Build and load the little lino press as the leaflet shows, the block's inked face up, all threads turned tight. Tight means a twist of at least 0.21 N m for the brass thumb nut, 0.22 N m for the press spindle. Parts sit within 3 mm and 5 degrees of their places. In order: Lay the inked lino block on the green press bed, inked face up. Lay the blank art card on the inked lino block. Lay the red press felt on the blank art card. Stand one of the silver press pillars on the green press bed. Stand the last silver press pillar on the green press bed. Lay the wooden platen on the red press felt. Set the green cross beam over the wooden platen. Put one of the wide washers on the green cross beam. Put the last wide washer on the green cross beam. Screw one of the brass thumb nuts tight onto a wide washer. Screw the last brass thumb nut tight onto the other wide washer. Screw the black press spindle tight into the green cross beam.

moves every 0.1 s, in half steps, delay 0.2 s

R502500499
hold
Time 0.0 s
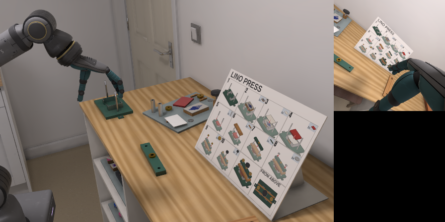C526 R451596472500600500599500516080t513490603i520589604m505590605e359589460

Ri501500500
Rm501500500
Ri502500500m502500500
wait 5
R502494499
R502480499e500482500
R502462499e500464500
R500444500e502448501
R500434500e504444501
R502436501e504442501
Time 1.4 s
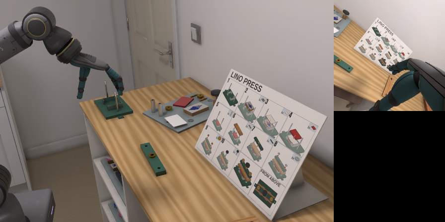C526 R451592472500600500599500516080t513490603i520589604m505590605e360585460

R502442499e502442501
R502452499e494444498
Re492458498
hold
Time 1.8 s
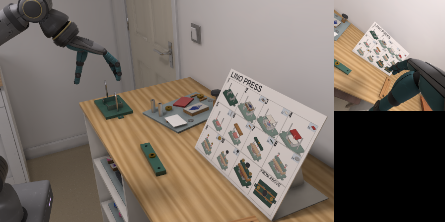C526 R451582472500600500599500516080t513490603i520589604m505590605e360576460

hold
hold
R502498499
hold
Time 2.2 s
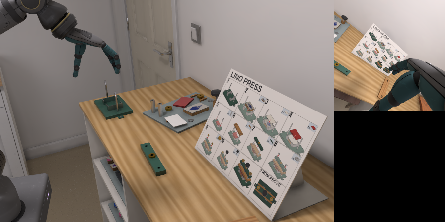C526 R451579472500600500599500516080t513490603i520589604m505590605e359573459

hold
B500503504
B498511516
B496524534
B493535550
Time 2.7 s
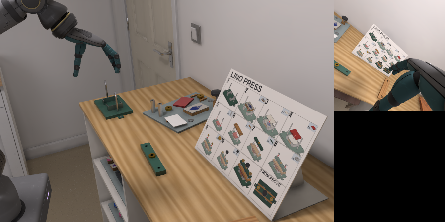C526 R451579475500600500598500518080t513490603i520589604m505590605e359573461

B492541559
R499498504 B492542560
B493537554
B494528542
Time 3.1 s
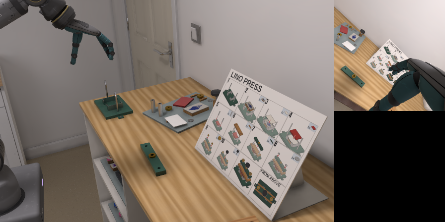C526 R440579507500600500594500534080t513490603i520589604m505590605e352573478

B497516524
B502507508
B511507500
B524515498
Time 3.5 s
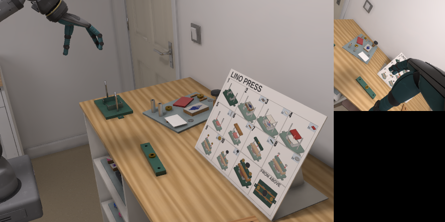C526 R433579522500600500591500541080t513490603i520589604m505590605e348573486

B535523499
B543529500
B548532500
B549533500
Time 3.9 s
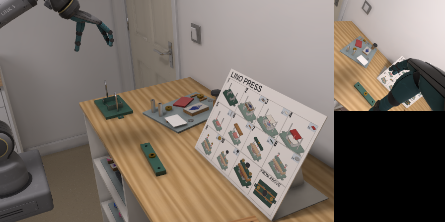C526 R442579535500600500591500541080t513490603i520589604m505590605e357573499

B547532500
B541528500
B532521500
B520513500
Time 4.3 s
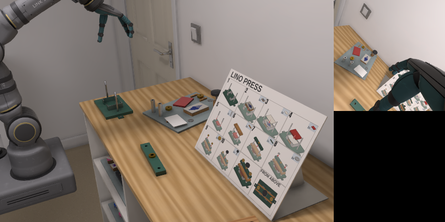C526 R455579557500600500591500541080t513490603i520589604m505590605e369573520

B509506500
hold
hold
hold
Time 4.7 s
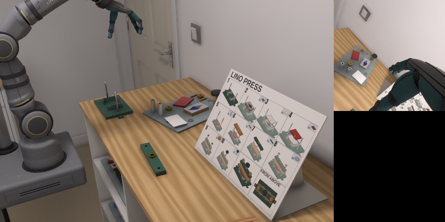C526 R459579562500600500591500541080t513490603i520589604m505590605e373573525

hold
R514514508501506498500t500502501i500495501m500497500
R524532518502516497500t500504501i500493501m500495500
R547562534505528496500t500505501i500493501m500495500
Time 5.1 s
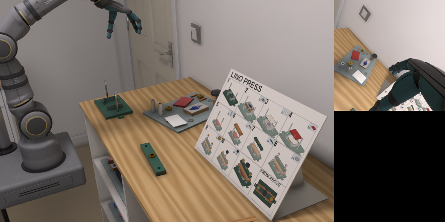C526 R459579562500600500591500541080t513490603i520587605m505589605e373573525

R564586549506540494500t500505501m500495500
R580608561510550492500m500495500
R587620568511556490500t500503500
R591628573512560491500t500503500
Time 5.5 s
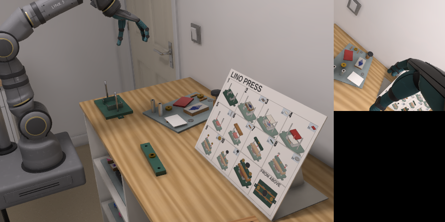C526 R467591568503600502597496522074t513495605i520581606m505582605e375573527

R593630574512560491500t500505501i500497500m500497500
R595630575514560492500t500498499i500500499m501500500
R595630575515558491500t500504500i500499500m500497500
R594630577517558492500t500514501i500495501m500493500
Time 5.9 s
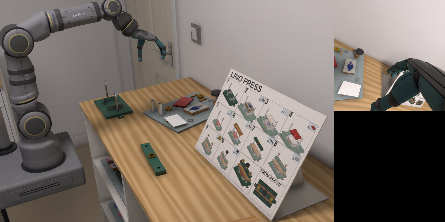C526 R482611579509599506599492489067t513499605i520579606m505579605e386572534

R593632574519560493500t500499499i500501500m500501500
R593632574519560493500t500495499m500504500
R596632573519560493500
R595632575519560495500
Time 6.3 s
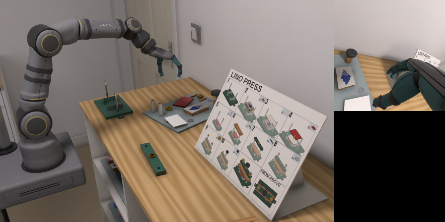C526 R497631591515598512590492458064t513502605i520579606m506579605e405578545

R593630574519560495500
R585624567519554495500
R576614559518550497500
R555598544514536497500
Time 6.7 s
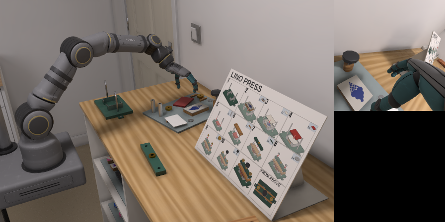C526 R512652603521596516572496431069t513499605i520580605m506581605e423597561

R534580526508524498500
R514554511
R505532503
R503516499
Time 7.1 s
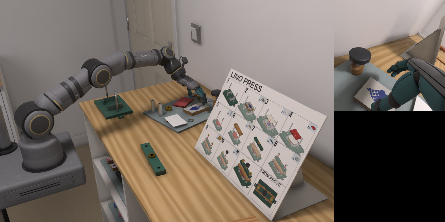C526 R519665609524595518560500420069t513498605i520580605m506581605e430617569

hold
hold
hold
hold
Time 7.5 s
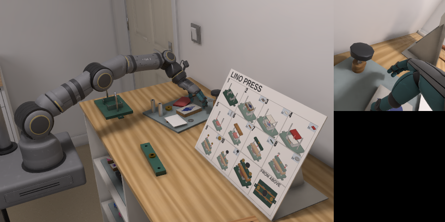C526 R519668609525595518559500419069t513498605i520580605m506581605e430619569

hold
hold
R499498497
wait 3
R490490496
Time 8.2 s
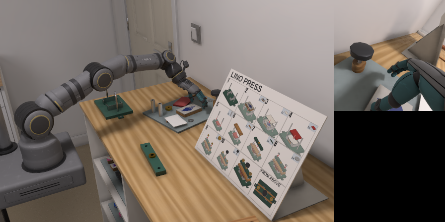C526 R519668609525595518559500419069t513498605i520580605m506581605e430618569

R474484496
R453478492
R440480491502502501500
R449494492
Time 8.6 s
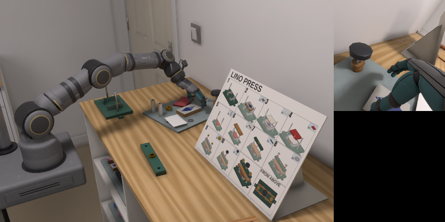C526 R516666609525595518559500419069t513498605i520580605m506581605e428612568

R466510493
R484516495
R495514497500500500500
hold
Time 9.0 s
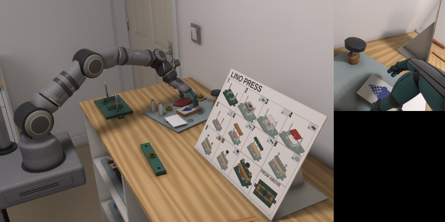C526 R509666608525595518559500419069t513498605i520580605m506581605e424604567

hold
hold
R501500498
hold
hold
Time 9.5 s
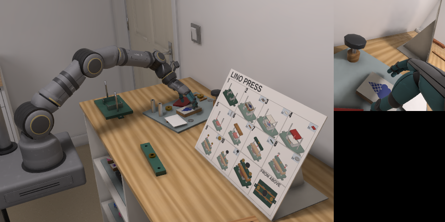C526 R509667608525595519559500419069t513498605i520580605m506581605e424604567

R501510498
R499522497
R499528497
R500526500
R500522500
R501520498
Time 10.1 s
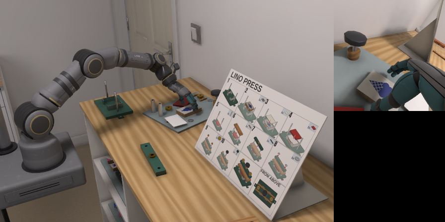C526 R509670608525595519559500419069t513498605i520580605m506581605e424605567

hold
hold
hold
hold
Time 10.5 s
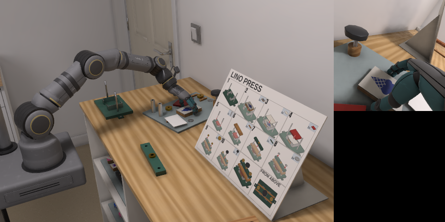C526 R509673608525595519559500419069t513498605i520580605m506581605e425606568

Rt500502500i500497500m500497500
Rt500505500i500495500m500495500
Ri500495500m500495500
Rt500504500i500495500m500495500
Rt500501500i500499500m500499500
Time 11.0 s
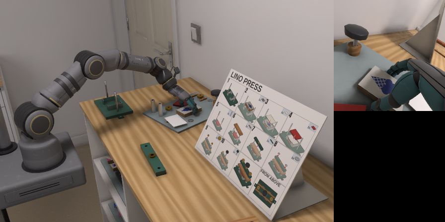C526 R509673608525595518559500419062t513502605i520577605m505577605e425606568

Rt500509500i500495500m500496500
Rt500501500i500499500m500498500
Rt500505500i500497500m500497500
R500496500t501514499i500492500m500493499
R498482499t501520499i499490500m500491499
R493462500499498502500t501516499i499492500m500493499
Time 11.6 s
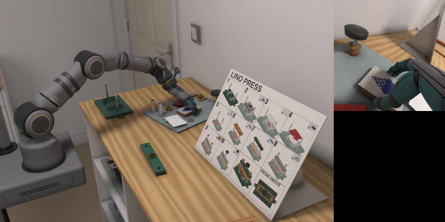C526 R509673608525595518559500419054t513506605i520572605m505573605e425606568

R474436505496486502500t500512499
R448416512493472503500t500508500i500494500m500495500
R418404522492458505500t500506500i500495500m500496500
R395404529490446508500t500505500i500497500m500497500
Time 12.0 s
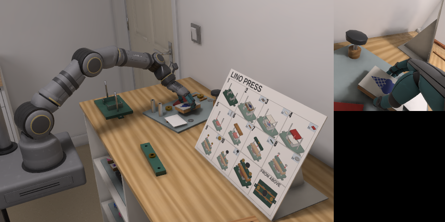C526 R506665609523596518563500423053t513506605i520572605m506572605e422601566

R377416539490440508500t500505500
R369428548490436508500t501506500
R364444559492434509500t501507500i500496500
R365456567495434508500
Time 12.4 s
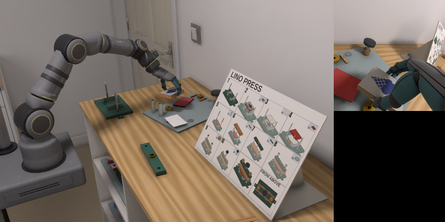C526 R488652615514597519584499446054t513505605i520572605m506572606e410586559

R365466574496434510500
R364474576499436509500
R362482574499434509500
R359492568502434508500
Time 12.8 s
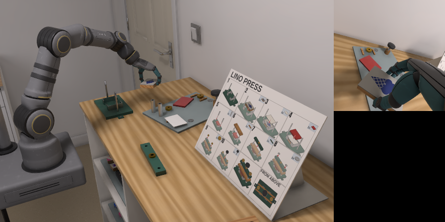C526 R466646626502598520598502479054t513505605i520572605m506572606e401580554

R357510552505430508500
R359528530508430510500
R376550503509436508500
R398566482509446508500
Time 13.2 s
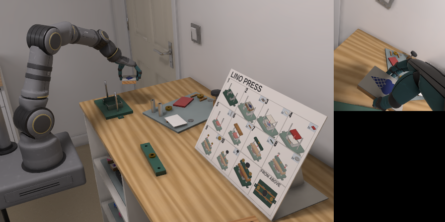C526 R443646636491598520598506516054t513505605i520572605m506572606e395576549

R432568477506462506500
R464558482
R485540491
R495524497
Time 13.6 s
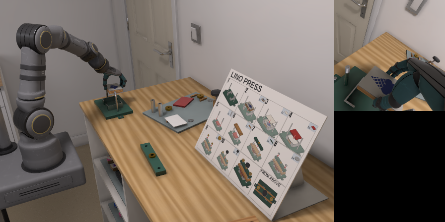C526 R429656634483596520591508540054t513505605i520572605m506572606e391575545

hold
R501504498502500501500
hold
hold
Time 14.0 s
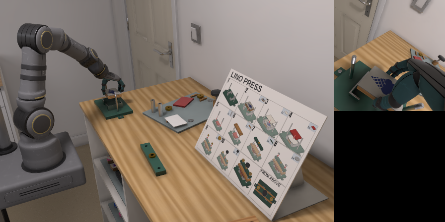C526 R428659634482596520591508541054t513505605i520572605m506572606e391575546

hold
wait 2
R497512501498500499500
R491526504
R491530504498502499500
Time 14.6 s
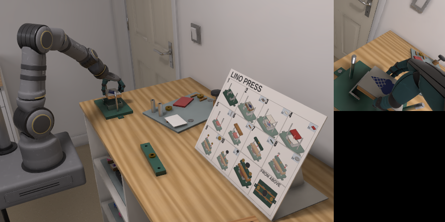C526 R428660634482596521591508541054t513505605i520572605m506572606e391575546

R494522501
R500514500
R501512498
R501512498
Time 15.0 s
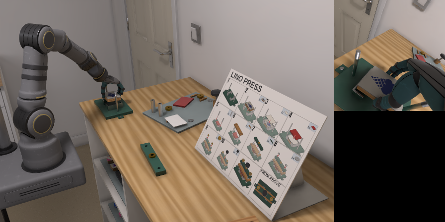C526 R427664634483596520591508541054t513505605i520572605m506572606e392576548

R501510498
R502506501
R501504503503500499500
R501502503506500501500
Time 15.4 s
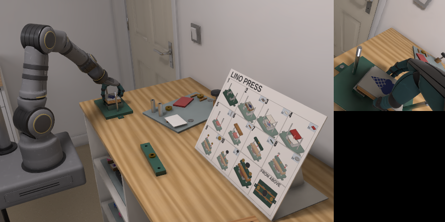C526 R427666634483596520591508540054t513505605i520572605m506572606e393576549

R500502500508500505500
R504502498508500505500
R507502497506498501500
R507502497506500494500
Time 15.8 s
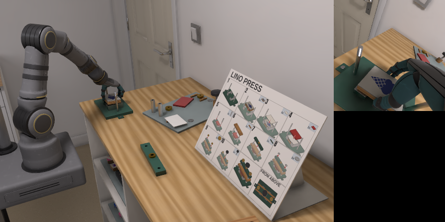C526 R427666635482596523591508541054t513505605i520572605m506572606e393576549

R502502497507500488500
R499502497507500488500
R498504496504500490500
R498502499t501506500i499497500
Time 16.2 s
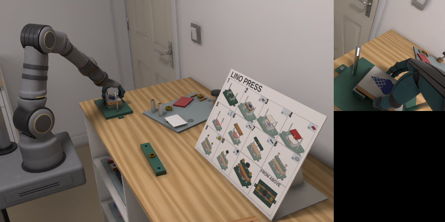C526 R427667635485595526591503541054t513505605i520572605m506572606e392576549

hold
R501500498501500498500m500498499
hold
hold
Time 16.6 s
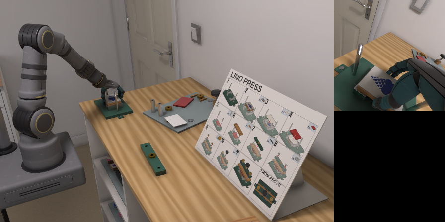C526 R427667635488595527591500541054t513505605i520572605m506572606e391576549

hold
Rt500508500m500497500
hold
R501506498
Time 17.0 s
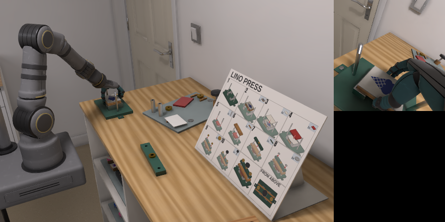C526 R427667634488595528591500541054t513505605i520572605m506572605e391576549

R501516498t500507500
R501520498
R501520498
R503516499
R503514499
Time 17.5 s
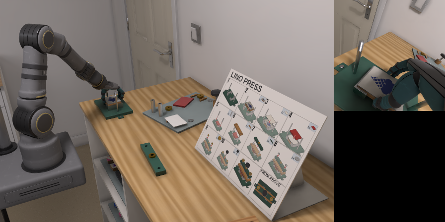C526 R427670634488595527591500541054t513505605i520572605m506572605e392576551

hold
hold
hold
hold
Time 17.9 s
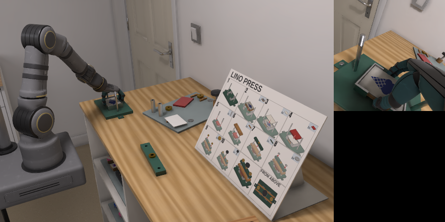C526 R427672635488595528591500541054t513505605i520572605m506572605e392577552

R501498498t500505500i500497500m500498500
R501496498t500502500i500499500m500499500
Rt500499500i500501500m500501500
R501492498t500499500i500501500m500501500
R503476499t500498500i500502500m500502500
R507456500t500497500i500503500m500503500
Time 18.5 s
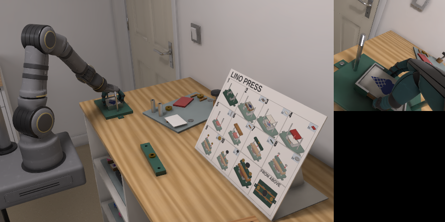C526 R427672634488595528591500541056t513504605i520573605m506573605e392577552

R524426508497500498500t500494500i500506500m500507500
R544404513495500497500t500496500i500506500
R573402500490498496500
R596410477486498496500
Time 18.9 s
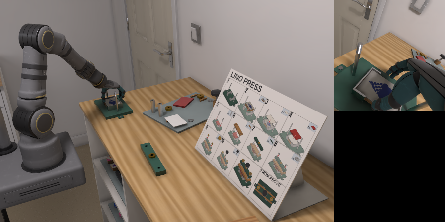C526 R429664635489596527591499541066t513499605i520578606m506578605e391575548

R614434446486498496500
R622456421485498493500
R624476403487498494500
R623490393485498493500
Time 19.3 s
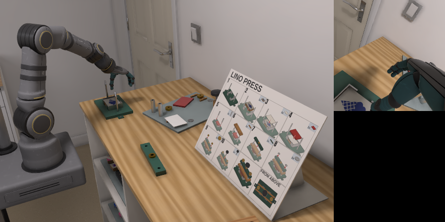C526 R444651631491597520591500541069t513498605i520580606m506580605e392575544

R623498388487498494500
R623502388487500494500
R623510388488500493500
R621520392486500492500e549512486
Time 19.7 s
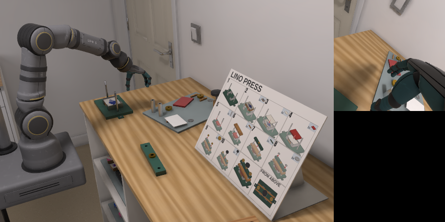C526 R463649614494599513591500542069t513498605i520580606m506580605e395574540

R621538396485498493500
R618554404485500493500
R611570416487500494500
R597578431490500494500
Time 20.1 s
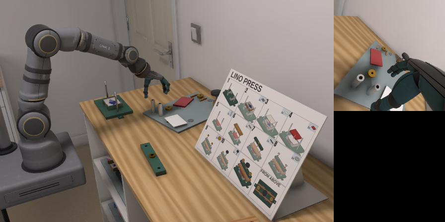C526 R482653597497600506591500542069t513498605i520580606m506580605e404577539

R568574451493500496500
R540560470
R517540487
R506524494498500499500
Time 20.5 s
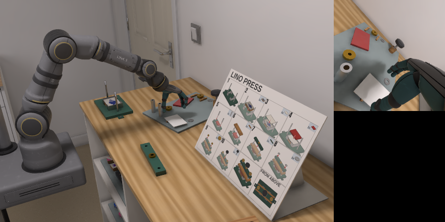C526 R497665587500600501591500542069t513498605i520580606m506580605e414582539

hold
hold
hold
hold
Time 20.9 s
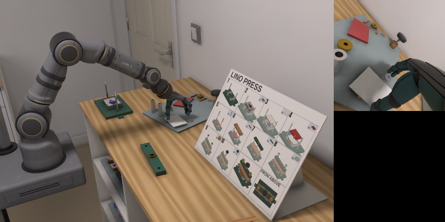C526 R498669586500600500591500542069t513498605i520580606m506580605e416583539

R492510502
R483520504500502500500
R483526504
R489526503
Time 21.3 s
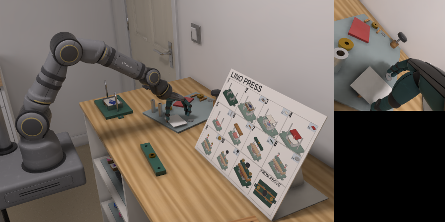C526 R496671586500600500591500542069t513498605i520580606m506580605e416583540

R496518502
R500510500
hold
hold
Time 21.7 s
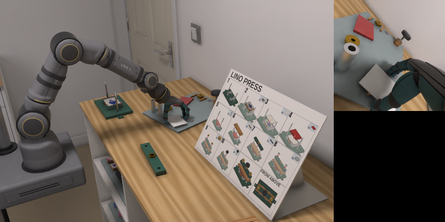C526 R496673586500600500591500542069t513498605i520580606m506580605e416583541

hold
R500500500t500505500i500496500m500495500
hold
Ri500496500m500495500
Rt500504500i500496500m500496500
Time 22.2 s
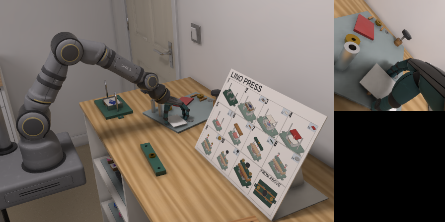C526 R496674586500600500591500542062t513502605i520577606m506577605e416583541

Ri500499500m500498500
Rt500501500i500499500
Rt500502500m500498500
Rt500507500i500497500m500496500
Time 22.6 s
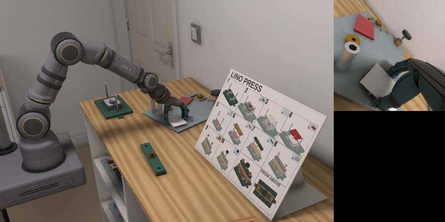C526 R495674586500600500591500542057t513505605i520575606m506574605e416583541

Rt500511500i500495500m500494499
hold
R501488498i500495500
R500470500t500507500i500497500m500496500
R492444502t500505500i500498500
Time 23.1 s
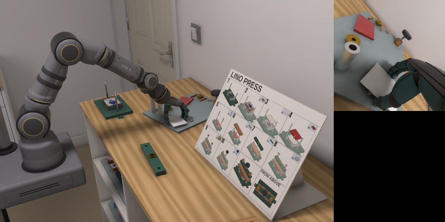C526 R495674587500600500591500542054t513506605i520573605m506573605e416583541

R476420504t500503500m500497500
R449410511499500502500i500499500m500498500
R412418521t500503500
R379440528496500502500t500504500m500497500
